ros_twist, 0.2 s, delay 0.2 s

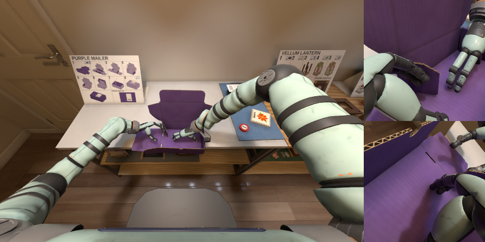R 426 -19 804, -3 0 -100, 2 100 0, 81, tips 13 -21 97, 17 100 97, 3 102 95. L 435 121 852, -36 -63 -68, -86 51 -1, 51, tips 13 -9 105, 18 -70 105, 4 -75 105. Base. Head 0 49. Camera 107 0 1411, 60 0 -80, 0 -100 0

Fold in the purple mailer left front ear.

right_twist: {linear: {x: 0.000, y: 0.000, z: 0.000}, angular: {x: 0.00, y: 0.00, z: 0.00}}
right_gripper: {position: 0.081}
right_thumb: {thumb_x: 0.000, thumb_y: 0.000, thumb_z: 0.000}
right_index: {index_x: 0.000, index_y: 0.000, index_z: 0.000}
right_middle: {middle_x: 0.000, middle_y: 0.000, middle_z: 0.000}
left_twist: {linear: {x: -0.043, y: 0.117, z: 0.007}, angular: {x: -0.11, y: -0.06, z: 0.81}}
left_gripper: {position: 0.049}
left_thumb: {thumb_x: 0.000, thumb_y: 0.000, thumb_z: 0.000}
left_index: {index_x: 0.000, index_y: 0.000, index_z: 0.000}
left_middle: {middle_x: 0.000, middle_y: 0.006, middle_z: 0.002}
cmd_vel: {linear: {x: 0.000, y: 0.000}, angular: {z: 0.00}}
head: {pan: 0.00, tilt: 0.00}
